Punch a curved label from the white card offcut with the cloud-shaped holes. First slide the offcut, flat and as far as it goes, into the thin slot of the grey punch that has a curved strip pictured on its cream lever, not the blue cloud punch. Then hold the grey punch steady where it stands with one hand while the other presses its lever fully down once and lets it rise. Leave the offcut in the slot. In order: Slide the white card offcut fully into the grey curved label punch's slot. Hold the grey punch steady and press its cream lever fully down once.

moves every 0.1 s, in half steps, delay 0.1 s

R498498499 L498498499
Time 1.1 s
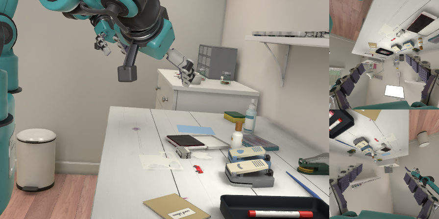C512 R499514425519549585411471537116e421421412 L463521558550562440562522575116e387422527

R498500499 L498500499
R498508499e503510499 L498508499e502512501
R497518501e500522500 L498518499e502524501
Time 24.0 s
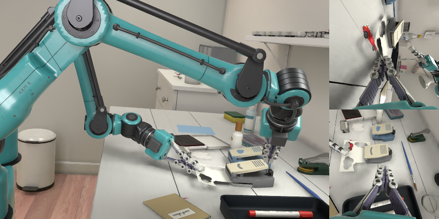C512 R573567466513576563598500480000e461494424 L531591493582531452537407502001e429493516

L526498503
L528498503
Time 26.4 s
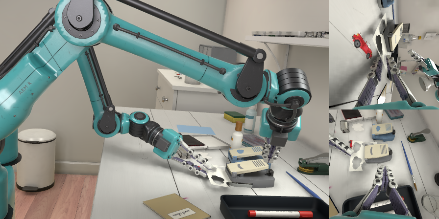C512 R573567466513576563598500480000e461494424 L536590494582532452537407502013e429493515

L464474499521508500500
L478464499532510499510
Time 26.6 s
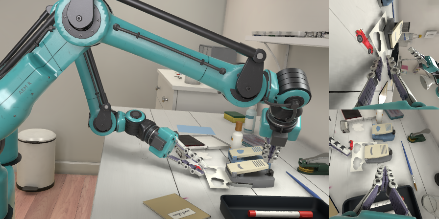C512 R573567466513576563598500480000e461494424 L532589493581533452538407499014e427491515

L491458500541512499500
L500456500546514500507
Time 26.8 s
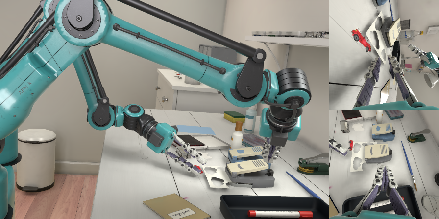C512 R573567466513576563598500480000e461494424 L531587493580536453538408492023e423488514

L508462502547516498500
L515468501547516498508
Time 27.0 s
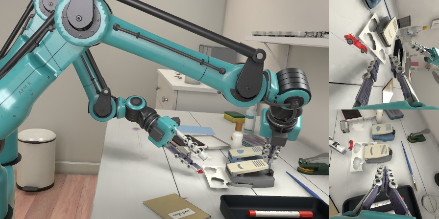C512 R573567466513576563598500480000e461494424 L531583493578544455537410476030e417484513

L524478502545516497500
L532484499545514497510
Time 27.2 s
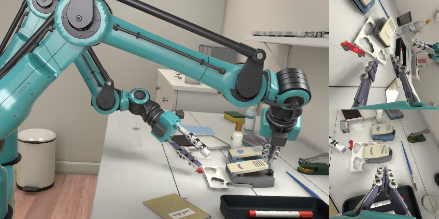C512 R573567466513576563598500480000e461494424 L532581493576548457536413466039e413482512

L538492500545514497500
L545496501547514498510
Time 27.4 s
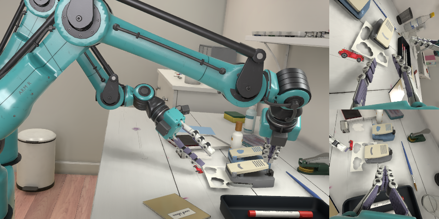C512 R573567466513576563598500480000e461494424 L535580493575553460534418454049e411481511

L547500500546514500500
L549500501546514500510
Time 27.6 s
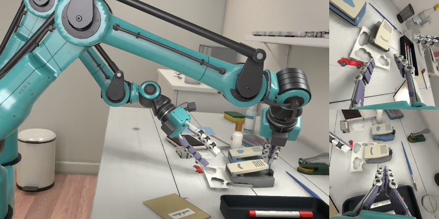C512 R573567466513576563598500480000e461494424 L539580493573559466530427439059e412482510

L547500500546514500500
L549500501547514498510
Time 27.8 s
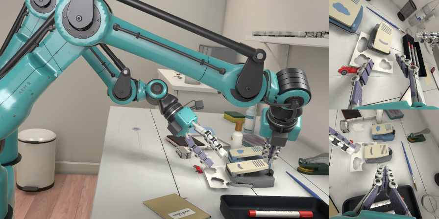C512 R573567466513576563598500480000e461494424 L542580493572562469529433432069e413482509

L549500501547514498500
L549500501545514497510
